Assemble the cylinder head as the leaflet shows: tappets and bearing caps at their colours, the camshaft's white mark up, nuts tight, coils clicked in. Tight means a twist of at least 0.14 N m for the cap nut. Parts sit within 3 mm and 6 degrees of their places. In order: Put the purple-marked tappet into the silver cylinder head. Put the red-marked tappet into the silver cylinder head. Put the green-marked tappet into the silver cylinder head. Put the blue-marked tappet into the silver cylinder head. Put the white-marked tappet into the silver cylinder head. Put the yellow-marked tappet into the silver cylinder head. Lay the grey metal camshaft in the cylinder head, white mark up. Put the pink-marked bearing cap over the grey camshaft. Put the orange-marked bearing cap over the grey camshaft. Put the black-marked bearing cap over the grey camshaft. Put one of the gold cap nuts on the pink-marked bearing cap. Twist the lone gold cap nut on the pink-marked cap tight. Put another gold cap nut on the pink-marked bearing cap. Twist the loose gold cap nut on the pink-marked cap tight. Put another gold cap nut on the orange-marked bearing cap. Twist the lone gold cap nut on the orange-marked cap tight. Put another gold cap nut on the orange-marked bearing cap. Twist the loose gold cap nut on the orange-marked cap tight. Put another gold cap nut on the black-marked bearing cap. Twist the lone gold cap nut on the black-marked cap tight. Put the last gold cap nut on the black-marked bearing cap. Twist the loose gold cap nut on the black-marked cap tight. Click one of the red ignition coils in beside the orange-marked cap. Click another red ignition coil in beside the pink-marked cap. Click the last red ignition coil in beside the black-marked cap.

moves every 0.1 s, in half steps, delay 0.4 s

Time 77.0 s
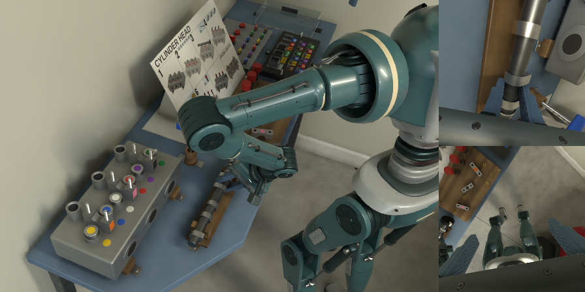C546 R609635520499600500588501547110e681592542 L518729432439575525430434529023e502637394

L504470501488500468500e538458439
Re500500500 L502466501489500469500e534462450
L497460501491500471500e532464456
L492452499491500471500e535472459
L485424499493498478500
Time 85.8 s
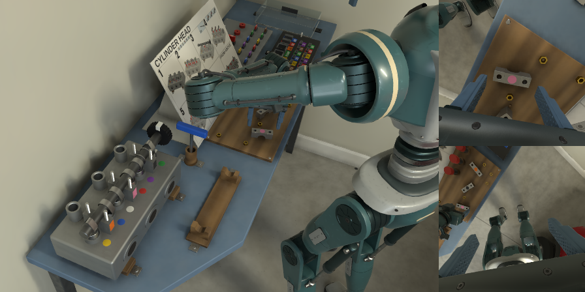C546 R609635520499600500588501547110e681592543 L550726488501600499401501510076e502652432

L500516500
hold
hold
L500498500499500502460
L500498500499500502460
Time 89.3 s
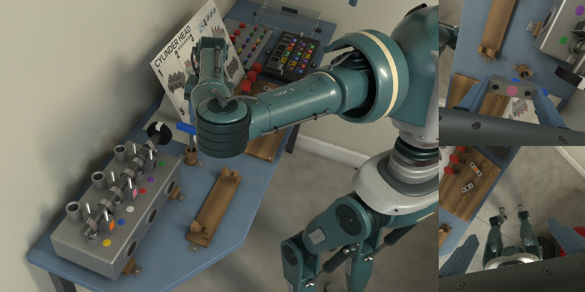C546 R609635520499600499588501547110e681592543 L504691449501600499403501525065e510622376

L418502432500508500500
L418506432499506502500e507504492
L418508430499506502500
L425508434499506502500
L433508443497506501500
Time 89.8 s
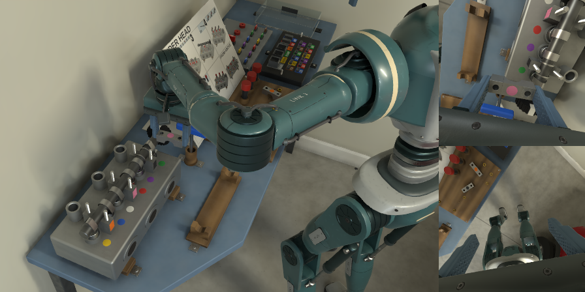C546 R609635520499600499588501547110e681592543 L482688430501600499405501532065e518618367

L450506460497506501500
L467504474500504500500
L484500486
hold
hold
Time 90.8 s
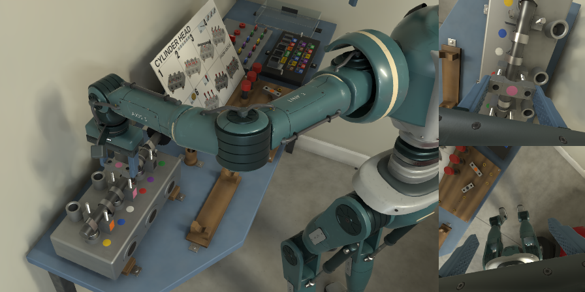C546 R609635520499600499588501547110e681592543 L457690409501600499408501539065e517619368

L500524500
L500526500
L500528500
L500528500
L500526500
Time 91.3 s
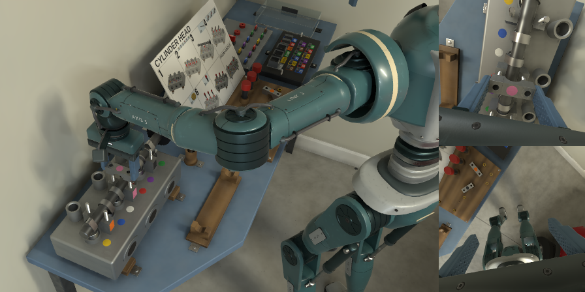C546 R609635520499600500588501547110e681592542 L457694409501600499408501539065e516620368

L500516500
hold
hold
L500502500500500500511
hold
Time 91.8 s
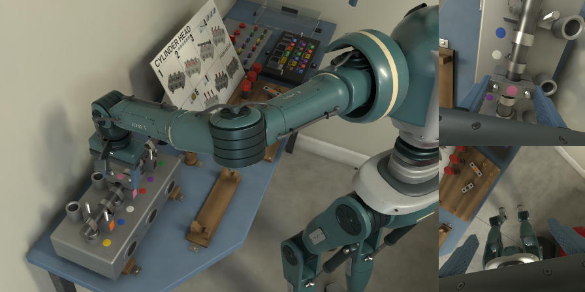C546 R609635520499600500588501547110e681592542 L457701409501600499408501539065e515620370

hold
hold
hold
hold
L500484500
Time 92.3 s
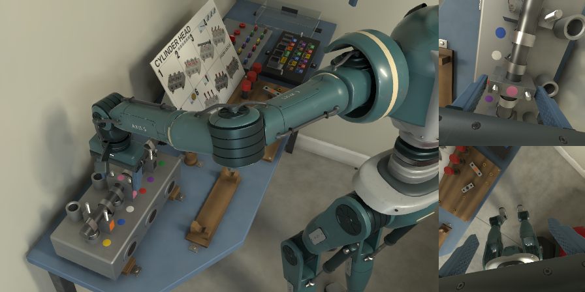C546 R609635520499600500588501547110e681592543 L457702409501600499408501539076e514620370

L500464500
L504444506
L511434512500502500500
L525440532e510500489
L541454552500504500500e507506492
L556478570500504500500e500502500
L564500579500504500500e490502511
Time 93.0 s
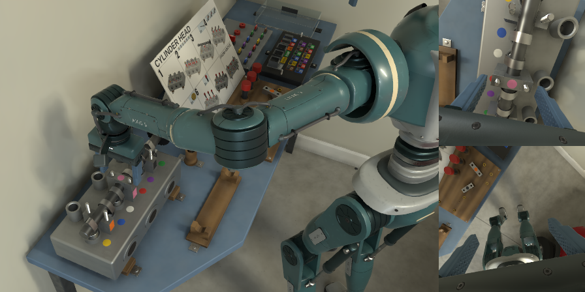C546 R609635520499600500588501547110e681592542 L457695410501600499408501539076e516619369

L567514582501504498500
L566516584501504498500
L566516584500506500500
L567514582
L567514582500504500500
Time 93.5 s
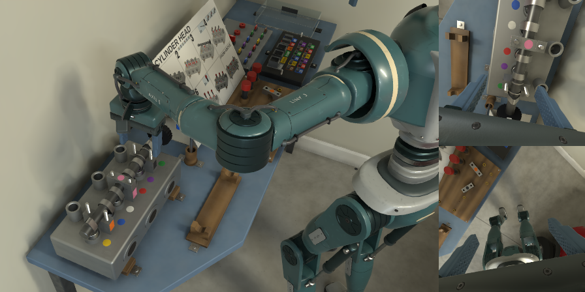C546 R609635520499600499588501547110e681592542 L469686424500600499409501542076e517620368

L567514582501504498500
L566516584501506498500
L568516585
L567514582500504500500
L567514582500504500500
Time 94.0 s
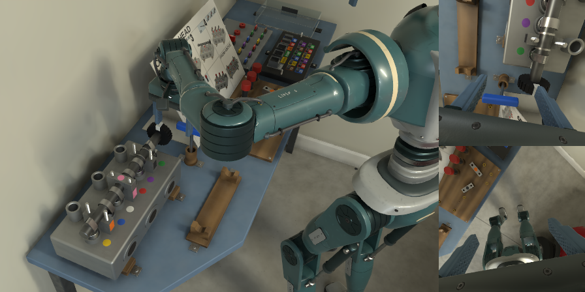C546 R609635520499600500588501547110e681592542 L487690446500600498411501545076e510622376

L567514582500506500500
L566516584500506500500e477524592
L566516584501504498500
L566514584503504499500
L567514582502504501500
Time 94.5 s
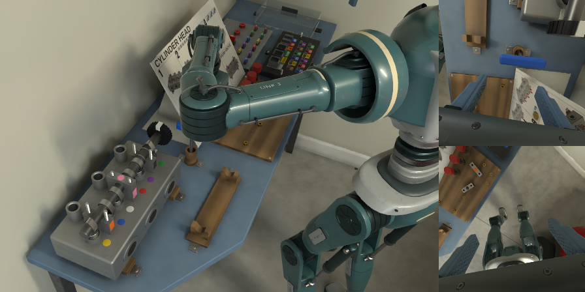C546 R609635520499600500588501547110e681592542 L505694468500600498413501549076e501629394

L565514581500504500500
L567514582500506500500
L567514582
L567514582500504500500
L567516582501504498500
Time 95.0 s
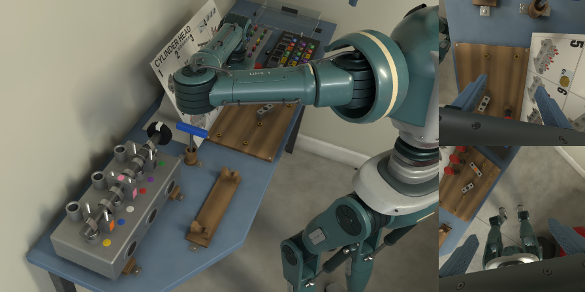C546 R609635520499600500588501547110e681592542 L522698490500600498415501553076e497636420

L567516582503504499500e542514593
L567516582502506501500e547508590
L565516581
L564522579500504500500
L556542570501504498500
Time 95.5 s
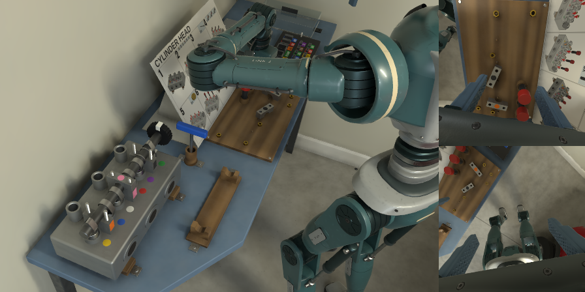C546 R609635520499600500588501547110e681592542 L540702512500600498417501556076e504643448

L546560556503504499500
L528570535502504501500
L513572517
L502560505
L500542500
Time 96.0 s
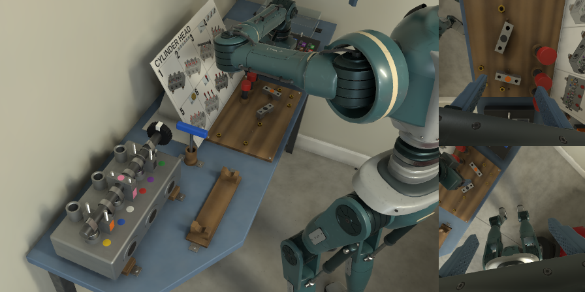C546 R609635520499600500588501547110e681592542 L557709533500600498420501559076e519647470

L500520500
L500506500
hold
hold
L498512499
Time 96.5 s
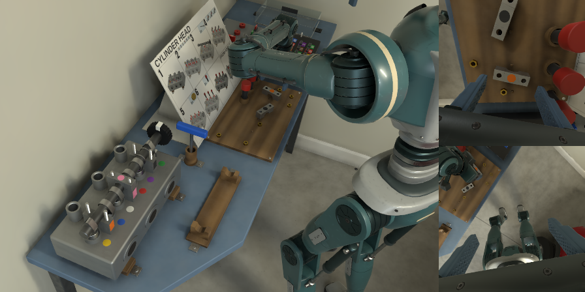C546 R609635520499600500588501547110e681592542 L561725538500600498421501561076e527655474

L500526500500502500500
L500532500
L500530500
L500528500
L501524498e506504502
L500514500
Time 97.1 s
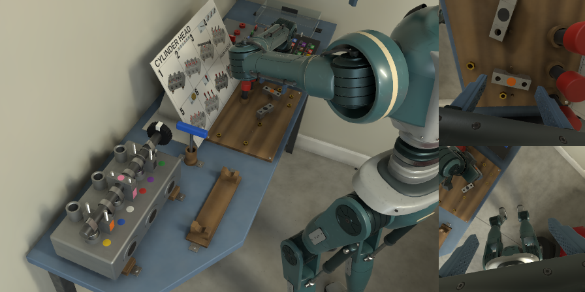C546 R609635520499600500588501547110e681592542 L561728538500600499421501561076e528656474

hold
hold
L500500500500500500460
L500500500500500500460
L500500500500500500460
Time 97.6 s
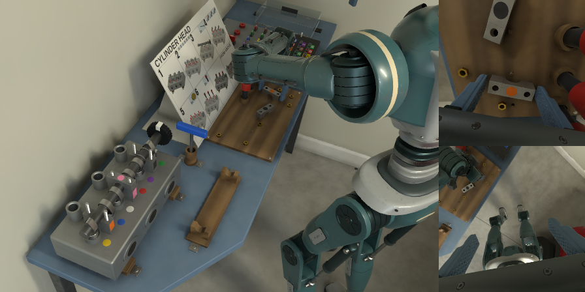C546 R609635520499600500588501547110e681592542 L561734538500600499421501561076e529658474

L500500500500500500490
L500500500500500500490
L500500500500500500490
hold
hold
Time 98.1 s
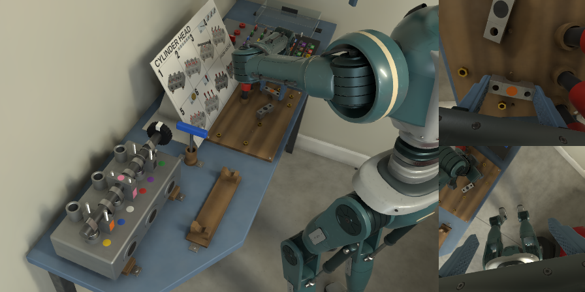C546 R609635520499600499588501547110e681592542 L561734538500600499421501562066e530658474

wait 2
L500484500
L499466497
L496444494
L489432483500498500500
L475430462
L461436440498496499500
L452452424498496499500
L446466416498496499500e435476423
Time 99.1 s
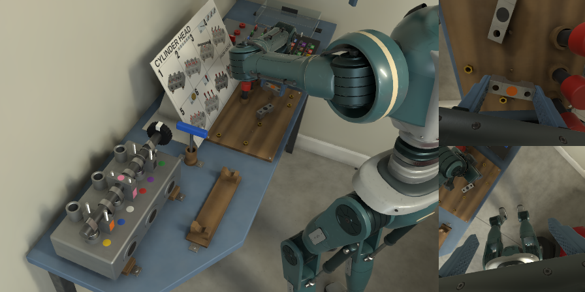C546 R609635520499600499588501547110e681592542 L561728537500600499421500562065e527656473

L446472412500496500500e440474416
L446472412500496500500
L446474412498496499500
L444474411498496499500
L443474413498496499500
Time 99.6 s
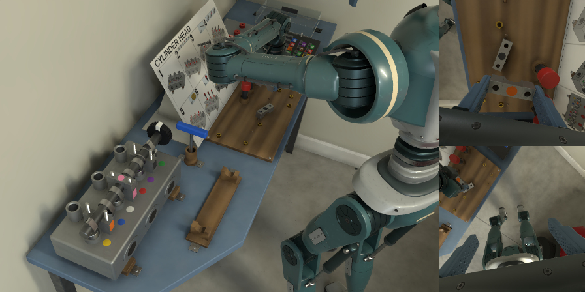C546 R609635520499600499588501547110e681592542 L551713522500600499419500559065e511649459

L446474412498496499500
L445474414500496500500
L443472413500496500500
L445474414498496499500
L446474412498496499500
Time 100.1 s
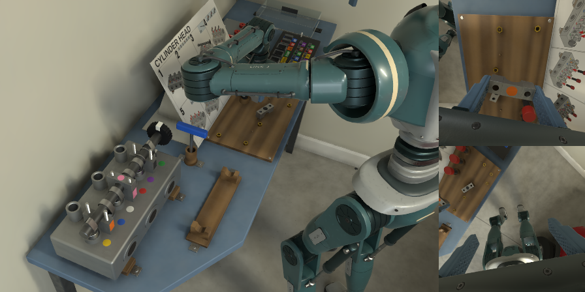C546 R609635520499600499588501547110e681592543 L536706498500600499417501556065e500642433

L446472412500496500500
L445472414499496502500
L443474413499496502500
L443476413498496499500
L443478413498496499500e546466416
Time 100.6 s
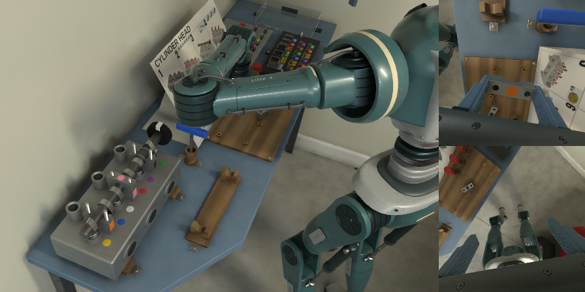C546 R609635520499600499588501547110e681592543 L521699475501600499415501553065e498633404

L441480414500496500500e551476420
L438482415500494500500e551480431
L436484417
L434488416497496501500
L433490418499496502500
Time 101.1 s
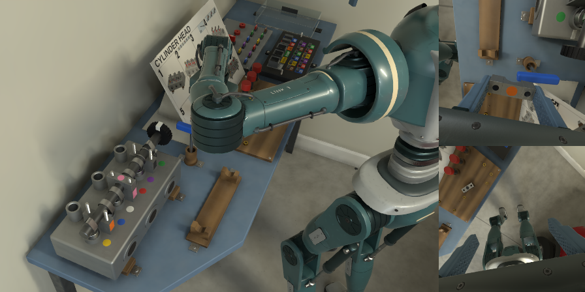C546 R609635520499600499588501547110e681592543 L507692452501600499413501550065e508623379

L430494419500496500500
L430498421500496500500
L427500422500496500500
L427502422499496502500e509504492
L427506424499496502500e501510498
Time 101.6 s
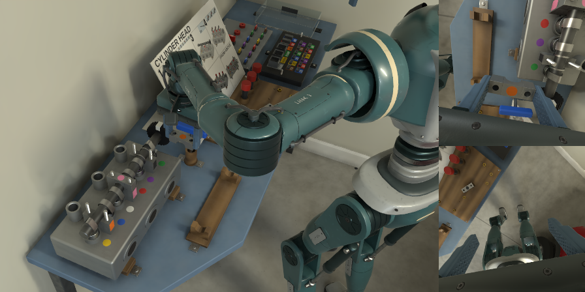C546 R609635520499600499588501547110e681591543 L490688429501600499411501546065e521617364

L424506425499496502500
L424508425500496500500
L426508426499496502500
L430508434499496502500
L438506441497496501500
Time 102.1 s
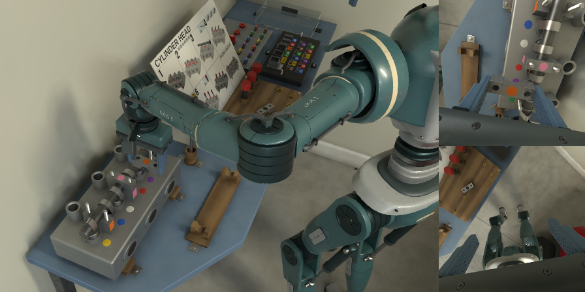C546 R609635520499600499588501547110e681592543 L470688409501600499410502543065e525617360

L454504457
L471502473
L486502487
hold
hold
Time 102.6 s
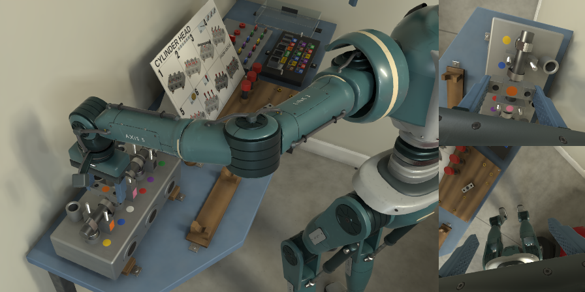C546 R609635520499600500588501547110e681592543 L451690390501600500408501539065e519619365

hold
L500508500
L503520499503500499500
L502524501
L500524500
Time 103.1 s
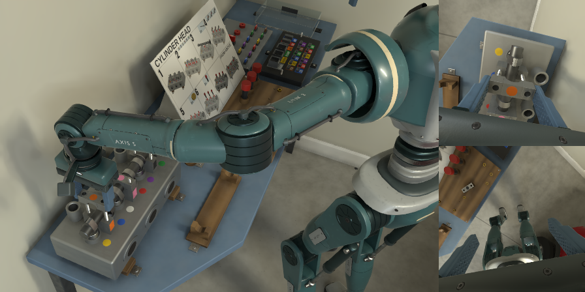C546 R609635520499600499588501547110e681592543 L447691386501600499408501539065e517620367

L499526502
L500528500
L500528500
L500526500
L500516500
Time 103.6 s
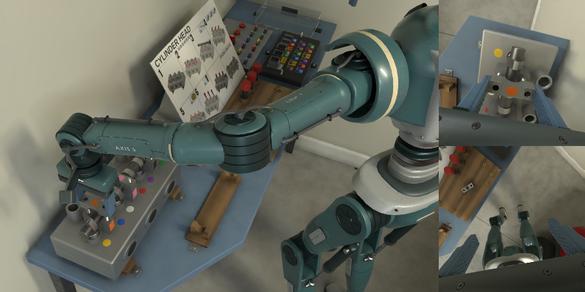C546 R609635520499600500588501547110e681592543 L447696386502600500408502539065e517621368

hold
hold
hold
hold
L501500498500500500511
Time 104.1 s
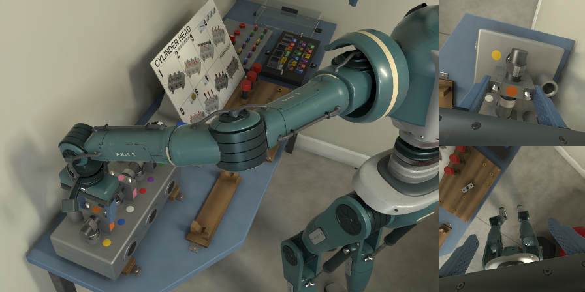C546 R609635520499600499588501547110e681591543 L447702386502600500408501539065e515622369

hold
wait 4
L499484502
L504466506500498500500
L521462524500494500500
L541466548500488500500e526490475
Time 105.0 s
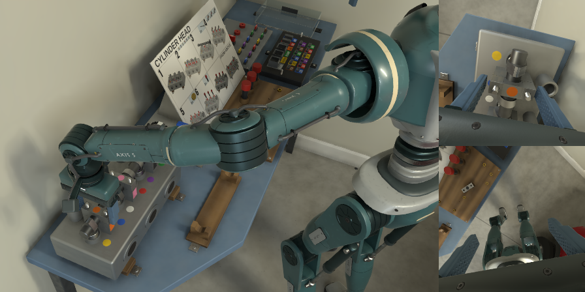C546 R609635520499600499588501547110e681592543 L448702386502600500408501539076e515622369

L556470570500482500500e526494475
L565474581500480500500e522492480
L570478585500480500500
L570478585500478500500
L570480585501478498500
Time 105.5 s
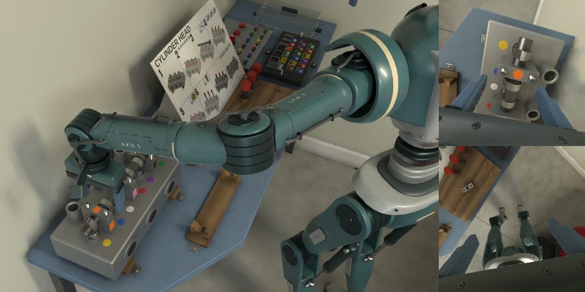C546 R609635520500600500588501547110e681592543 L452695391502600500406501535076e519620366

L571486583501478498500
L570492585501478498500
L570496585501478498500
L571504588501478498500
L570510585500478500500e468516531
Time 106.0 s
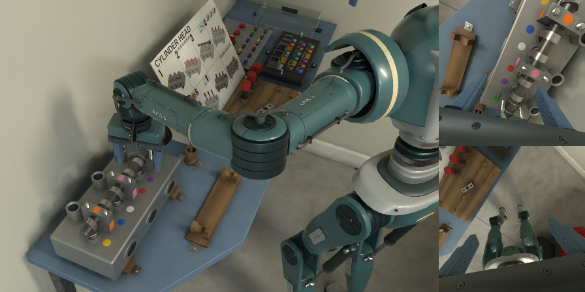C546 R609635520499600500588501547110e681592542 L470688413500600499401501516076e522617363

L570516585500478500500e464522538
L570520585501478498500
L568528585501478498500
L567532582500478500500
L568536580500478500500
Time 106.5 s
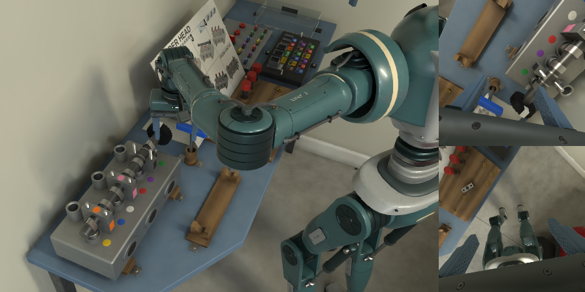C546 R609635520500600500588501547110e681592542 L489688436500600499400500497076e516619368

L567536582502478501500
L565536581503478499500e465534590
L567536582501478498500
L565536581500478500500
L568538580500478500500
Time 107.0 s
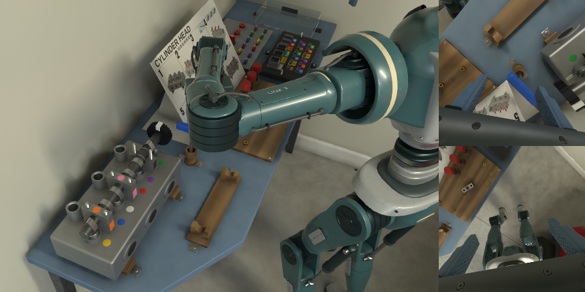C546 R609635520499600500588501547110e681592542 L507696458500600498403500477076e505626385

L567538582502478501500
L568536580500480500500
L568536580501480498500e515538604
L565536581503478499500
L567536582502478501500
